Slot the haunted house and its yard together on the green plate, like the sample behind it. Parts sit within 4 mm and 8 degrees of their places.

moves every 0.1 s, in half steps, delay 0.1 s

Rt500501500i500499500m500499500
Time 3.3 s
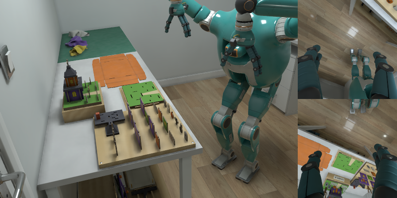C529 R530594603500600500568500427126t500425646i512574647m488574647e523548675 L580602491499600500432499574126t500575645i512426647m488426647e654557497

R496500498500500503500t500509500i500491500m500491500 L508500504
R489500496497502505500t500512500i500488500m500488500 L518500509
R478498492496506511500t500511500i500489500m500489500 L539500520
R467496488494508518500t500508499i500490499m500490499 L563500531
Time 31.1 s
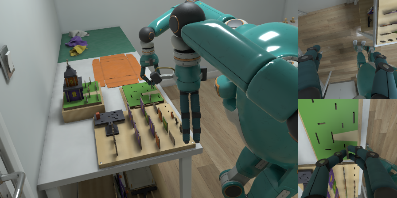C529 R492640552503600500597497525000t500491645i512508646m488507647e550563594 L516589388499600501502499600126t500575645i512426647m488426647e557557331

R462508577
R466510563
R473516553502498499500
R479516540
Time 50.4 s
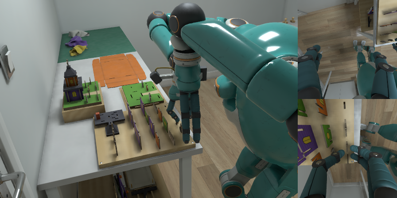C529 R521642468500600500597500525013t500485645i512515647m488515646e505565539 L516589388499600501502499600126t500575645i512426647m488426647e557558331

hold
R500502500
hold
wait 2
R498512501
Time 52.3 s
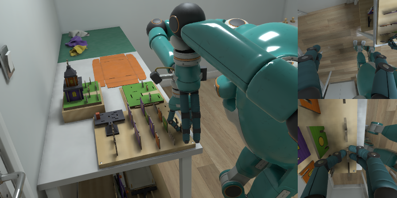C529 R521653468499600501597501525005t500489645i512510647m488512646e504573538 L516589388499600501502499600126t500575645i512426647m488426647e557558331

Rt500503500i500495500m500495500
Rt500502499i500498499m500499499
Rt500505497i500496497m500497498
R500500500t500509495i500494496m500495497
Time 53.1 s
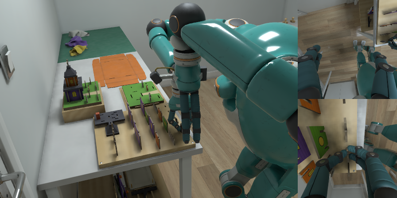C529 R521653468499600501597501525000t500492645i512508647m488510646e504573538 L516589388499600501502499600126t500575645i512426647m488426647e557558331

hold
R500492500
R500484500
R500472500
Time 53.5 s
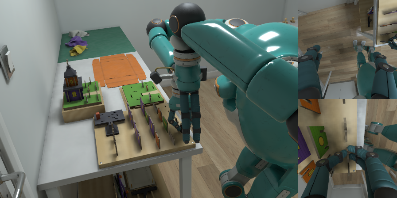C529 R521653468499600501597501525000t500492645i512508647m488510646e504573538 L516589388499600501502499600126t500575645i512426647m488426647e557558331

R500464503e505470509
R496456511e508466517
R492452525e514466533
R484454547e521468558
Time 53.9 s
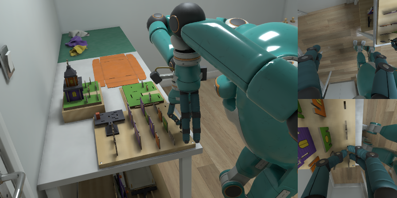C529 R520644470499600501597501525000t500492645i512508647m488510646e505565542 L516589388499600501502499600126t500575645i512426647m488426647e557557331

R474454567499498498500e532470582
R468464585500498497500e542478597
R464470596e552482597
R464480598502500499500e558488595
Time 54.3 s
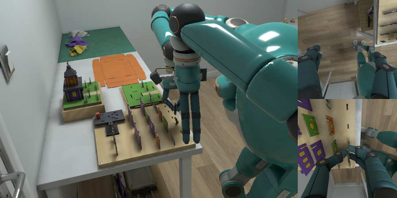C529 R515636483500600500597500525000t500492645i512508647m488510646e511561556 L516589388499600501502499600126t500575645i512426647m488426647e557557331

R464486598500500497500
R461492598
R461496601502500499500
R462502600503500497500
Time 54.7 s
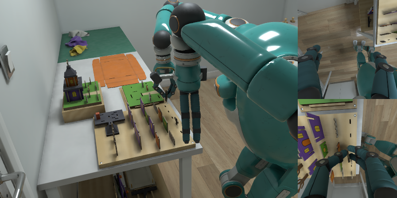C529 R507632504502600500597499525000t500492645i512508647m488510646e525560576 L516589388499600501502499600126t500575645i512426647m488426647e558557331

R464506598
R462512600e552502543
R464516598502498499500e548500534
R466522589
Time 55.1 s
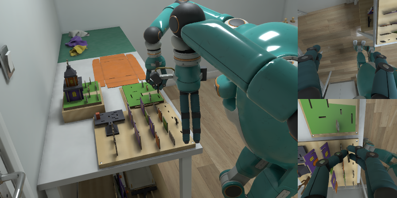C529 R499634525503600501597497525000t500492645i512508647m488510646e538561587 L516589388499600501502499600126t500575645i512426647m488426647e558557331

R471528579502500499500
R475532564
R479534550
R486536534
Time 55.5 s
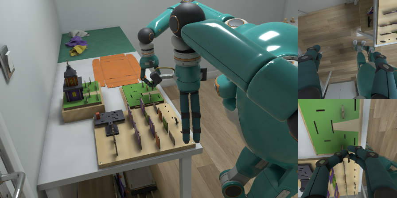C529 R493639542505600501597495526000t500492645i512508647m488510646e544562591 L516589388499600501502499600126t500575645i512426647m488426647e558557331

R493534521
R498524510
R498514504
hold
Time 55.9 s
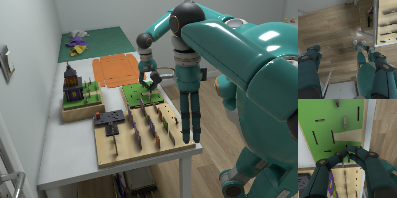C529 R491646547505600501596495526000t500492645i512508647m488510646e544565592 L516589388499600501502499600126t500575645i512426647m488426647e558557331

R500502500
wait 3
Rt500507497m500493497
hold
hold
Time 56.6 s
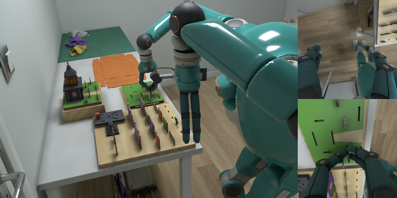C529 R491647548504600501597495526000t500492645i512508647m488510646e544565592 L516589388499600501502499600126t500575645i512426647m488426647e558557331

R500502500
R500502500500502497500
R499504498
R497504500500504497500
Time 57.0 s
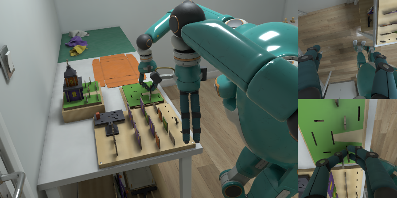C529 R491647548506600501597494525000t500492645i512508647m488509646e544565592 L516589388499600501502499600126t500575645i512426647m488426647e558557331

R497506500499506496500
R500506500499506496500
R498506501499504498500
R498504501499504498500
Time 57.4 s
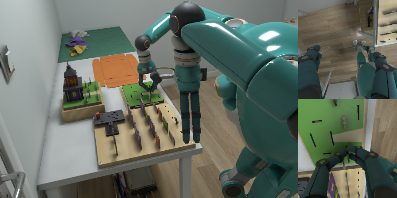C529 R491648547508600501597492522000t500492645i512508647m488509646e542566591 L516589388499600501502499600126t500575645i512426647m488426647e558557331

R500504500
hold
R500504500
R500504500
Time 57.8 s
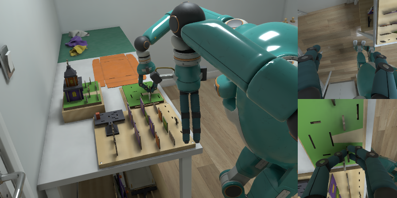C529 R491649548509600500598491520000t500492645i512508647m488509646e542566591 L516589388499600501502499600126t500575645i512426647m488426647e558557331

R500506500
R500508500
R500508500
R500506500
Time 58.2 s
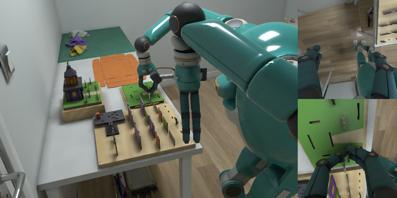C529 R491650548509600500598491520000t500492645i512508647m488509646e542567591 L516589388499600501502499600126t500575645i512426647m488426647e558557331

hold
hold
hold
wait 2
R500506500
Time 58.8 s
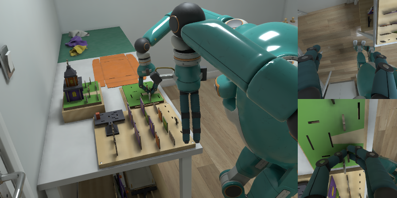C529 R491651548509600500598492520000t500492645i512508647m488509646e542567591 L516589388499600501502499600126t500575645i512426647m488426647e558557331

R500510500
R500512500
R500508500t500505498i500494497m500495498
R500506500t500502499i500498499m500498499
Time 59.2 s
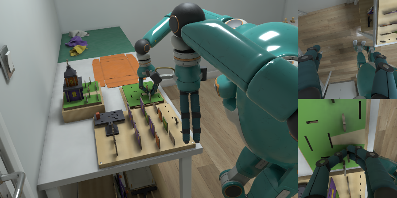C529 R491653548509600500598492520000t500492645i512508647m488509646e541568591 L516589388499600501502499600126t500575645i512426647m488426647e558557331

R500502500t500499500i500501500m500501500
Rt500498500i500503500m500502500
Rt500497500i500504500m500503500
Rt500496500i500504500m500504500
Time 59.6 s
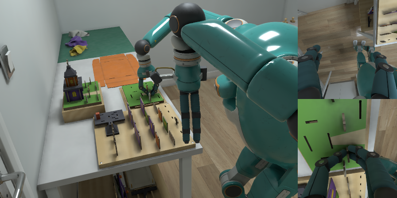C529 R491653548509600500598492520003t500490645i512510647m488511646e541568591 L516589388499600501502499600126t500575645i512426647m488426647e558557331

Rt500495500i500504500m500504500
Ri500503500m500502500
hold
hold
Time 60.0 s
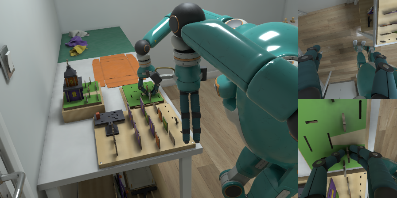C529 R491653548509600500598492520013t500485645i512514647m488514646e541568591 L516589388499600501502499600126t500575645i512426647m488426647e558557331

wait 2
R500488500
R500474500
R500456500e508476501
R500444497
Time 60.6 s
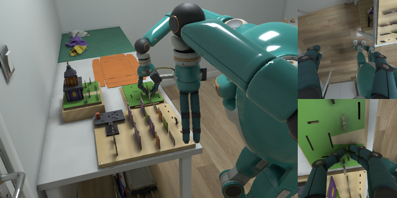C529 R491650548509600500598492520013t500485645i512515647m488514646e542566591 L516589388499600501502499600126t500575645i512426647m488426647e558557331

R506446482
R514456463
R523464436
R529470415500498503500
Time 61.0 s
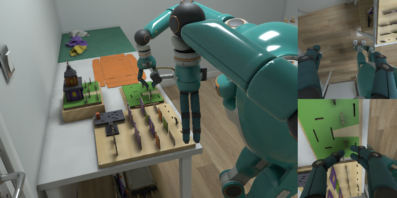C529 R492640544508600500598492520013t500485645i512515647m488514646e543563591 L516589388499600501502499600126t500575645i512426647m488426647e558557331

R534478406
R535482403500498503500
R536488402e452492462
R535490400498498501500e447490453
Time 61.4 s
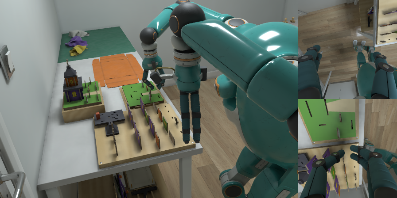C529 R499635525506600501598494521013t500485645i512515647m488514646e536562586 L516589388499600501502499600126t500575645i512426647m488426647e558557331

R536494402500498503500e443494445
R536494402e441494437
R538500400498498501500e441496430
R537500399498498501500
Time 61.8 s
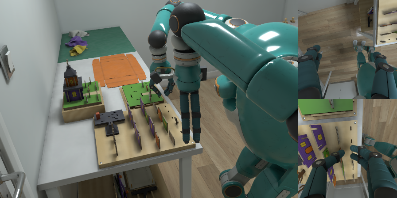C529 R507633504504600501597496522013t500485645i512515647m488514646e524560574 L516589388499600501502499600126t500575645i512426647m488426647e557557331

R536504402498498501500
R535504400498498504500
R536508402
R536512402
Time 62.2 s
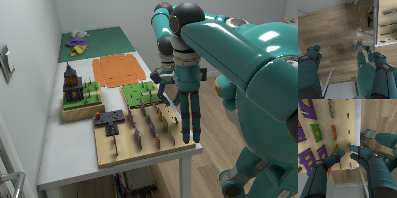C529 R514634482502600501597498524013t500485645i512515647m488514646e511560556 L516589388499600501502499600126t500575645i512426647m488426647e557557331

R534518408498498501500e471506397
R530522417
R524526434500500503500
R518528452
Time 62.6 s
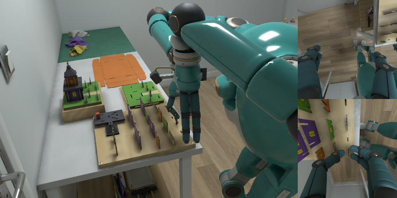C529 R522637463500600501597500525013t500485645i512515647m488514646e505561534 L516589388499600501502499600126t500575645i512426647m488426647e557557331

R509524472
R504518489
R502510496
R502504499
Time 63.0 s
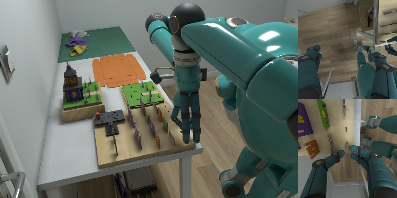C529 R524642455499600501597501525013t500485645i512515647m488514646e503565525 L516589388499600501502499600126t500575645i512426647m488426647e557557331

hold
hold
hold
R498510501
R498524501
